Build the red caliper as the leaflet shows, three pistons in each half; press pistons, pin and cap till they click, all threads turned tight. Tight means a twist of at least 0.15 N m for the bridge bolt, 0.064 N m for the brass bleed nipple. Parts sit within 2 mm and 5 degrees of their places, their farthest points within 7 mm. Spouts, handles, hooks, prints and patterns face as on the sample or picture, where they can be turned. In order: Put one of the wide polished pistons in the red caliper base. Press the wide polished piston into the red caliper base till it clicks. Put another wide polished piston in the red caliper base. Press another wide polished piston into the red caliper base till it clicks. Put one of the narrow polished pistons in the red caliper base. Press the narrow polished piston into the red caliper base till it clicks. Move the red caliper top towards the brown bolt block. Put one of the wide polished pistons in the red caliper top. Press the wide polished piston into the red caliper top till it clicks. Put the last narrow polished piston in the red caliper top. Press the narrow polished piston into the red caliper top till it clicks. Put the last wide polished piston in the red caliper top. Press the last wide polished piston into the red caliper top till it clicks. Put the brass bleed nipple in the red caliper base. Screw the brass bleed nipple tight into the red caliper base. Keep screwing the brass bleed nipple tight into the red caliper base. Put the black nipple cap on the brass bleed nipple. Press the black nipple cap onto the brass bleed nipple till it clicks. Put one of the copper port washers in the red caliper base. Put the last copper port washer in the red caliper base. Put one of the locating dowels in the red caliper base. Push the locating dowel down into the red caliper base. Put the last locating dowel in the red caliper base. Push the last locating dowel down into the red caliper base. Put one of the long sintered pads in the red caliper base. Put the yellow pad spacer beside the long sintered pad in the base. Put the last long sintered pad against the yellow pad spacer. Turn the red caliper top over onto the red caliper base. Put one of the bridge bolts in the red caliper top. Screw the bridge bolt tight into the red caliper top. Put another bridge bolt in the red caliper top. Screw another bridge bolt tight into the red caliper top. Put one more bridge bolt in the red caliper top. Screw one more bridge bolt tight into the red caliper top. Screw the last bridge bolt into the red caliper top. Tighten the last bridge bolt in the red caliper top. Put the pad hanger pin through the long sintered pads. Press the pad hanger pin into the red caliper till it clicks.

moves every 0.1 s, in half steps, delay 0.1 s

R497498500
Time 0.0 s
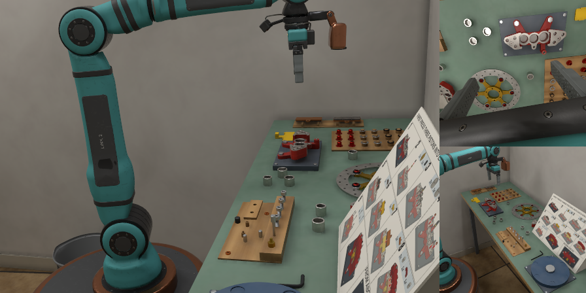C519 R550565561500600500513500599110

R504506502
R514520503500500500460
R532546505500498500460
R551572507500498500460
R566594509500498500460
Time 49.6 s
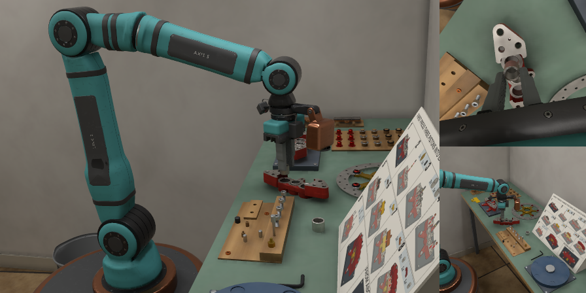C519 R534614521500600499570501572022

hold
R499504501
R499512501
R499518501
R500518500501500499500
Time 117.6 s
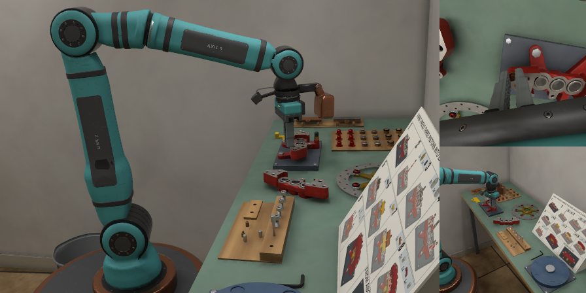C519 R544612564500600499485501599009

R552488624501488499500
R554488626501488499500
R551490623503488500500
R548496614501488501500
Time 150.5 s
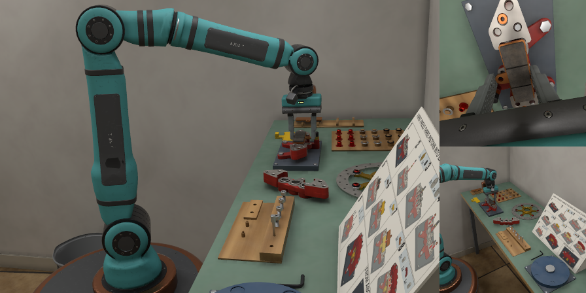C519 R554616578500600499403500525051

R496516498
hold
hold
hold
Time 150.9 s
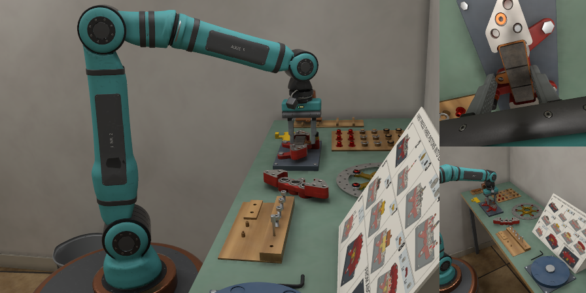C519 R554618578500600500403500525051

R499500499500500500510
R499500499500500500507
hold
hold
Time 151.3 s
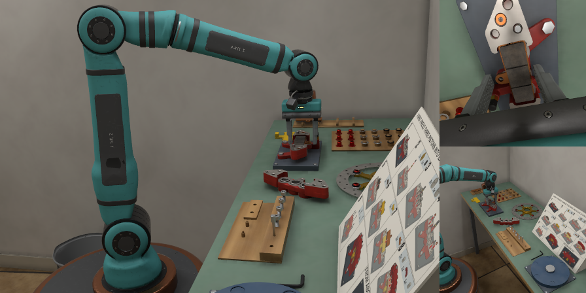C519 R554619578500600500403500525058

R499494501
R499480501
R498464504
R491450525
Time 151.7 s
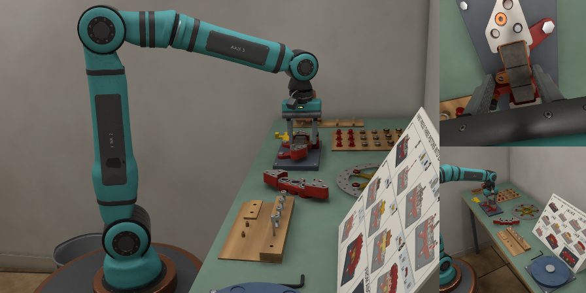C519 R554617578500600500403500525058

R482448553500500500465
R473466590500498500500
R468488614
R465506628
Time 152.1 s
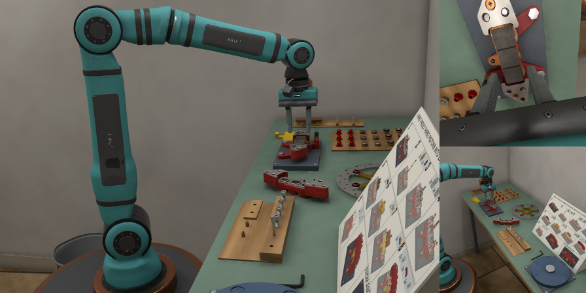C519 R551610588500600499403500525023

R463512632
R463514635501498499500
R462514634
R463518629503498500500
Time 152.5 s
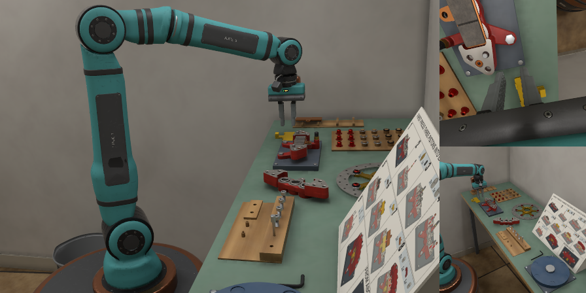C519 R546612610500600499403501524023

R466524618501498501500
R475532584
R486538546
R494530517
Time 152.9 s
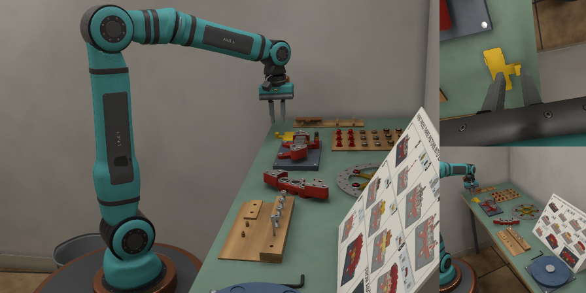C519 R541617629500600499403500523023

hold
hold
hold
hold
R497506497501500499500
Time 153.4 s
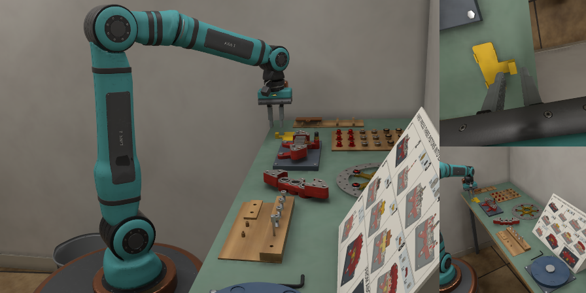C519 R541620630500600499403500523023

R497516497
R497528497
R499532499
R499532499
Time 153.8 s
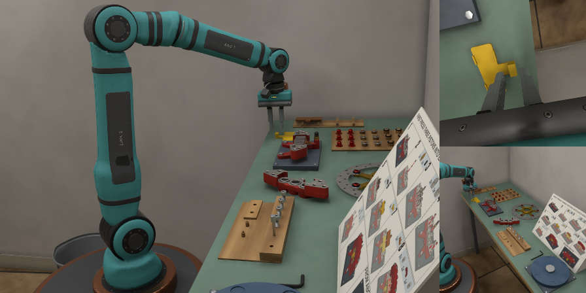C519 R541623630500600500403500523023

R499526499
R499516499
hold
hold
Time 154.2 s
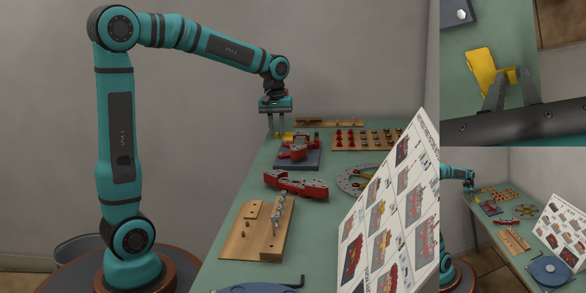C519 R541628630500600500403500523023

R497498497500500500485
hold
hold
hold
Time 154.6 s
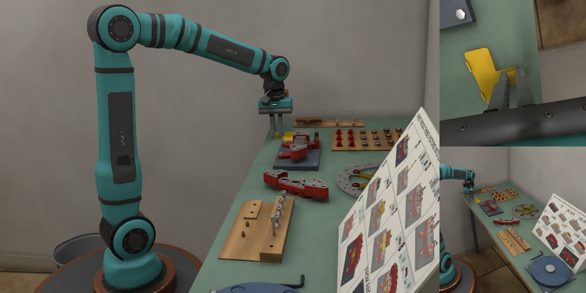C519 R541628630500600500403500523011

R499496499
R499482499500500500497
R499462499500500500497
R497428491500500500497
R498404477500500500497
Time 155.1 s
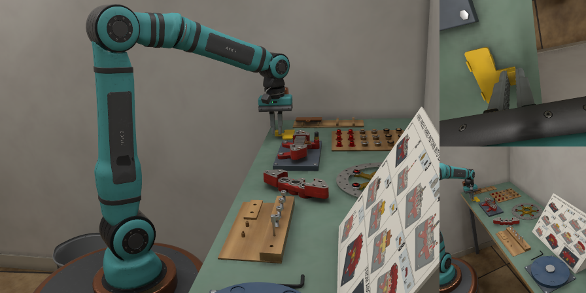C519 R541623630500600500403500523011

R500408442500500500497
R502432407500500500497
R504462380500502500497
R503478367500502500497
